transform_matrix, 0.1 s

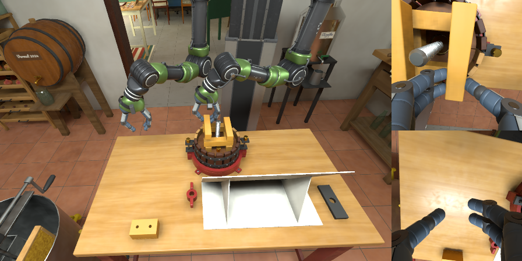R 440 -400 201, 0 0 -100, -51 86 0, 32, tips 0 -25 146, 12 24 146, -12 24 147. L 339 -138 206, -1 1 -100, 26 -96 -1, 20, tips 0 17 144, 12 -19 146, -12 -20 146. Base. Camera 959 -17 730, -70 -19 -68, -23 97 -3
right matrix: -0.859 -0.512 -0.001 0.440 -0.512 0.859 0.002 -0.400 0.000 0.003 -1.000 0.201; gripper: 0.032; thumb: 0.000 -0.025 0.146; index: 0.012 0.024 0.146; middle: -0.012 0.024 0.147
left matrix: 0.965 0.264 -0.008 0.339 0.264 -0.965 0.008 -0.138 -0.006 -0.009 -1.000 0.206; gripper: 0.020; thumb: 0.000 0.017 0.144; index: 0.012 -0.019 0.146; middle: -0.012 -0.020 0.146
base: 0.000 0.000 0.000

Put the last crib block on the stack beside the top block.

right matrix: -0.859 -0.512 -0.001 0.440 -0.512 0.859 0.001 -0.400 0.000 0.002 -1.000 0.201; gripper: 0.031; thumb: 0.000 -0.024 0.145
left matrix: 0.965 0.264 -0.005 0.339 0.264 -0.965 0.004 -0.138 -0.004 -0.005 -1.000 0.205; gripper: 0.005; thumb: 0.000 -0.007 0.133; index: 0.012 0.004 0.136; middle: -0.012 0.002 0.137
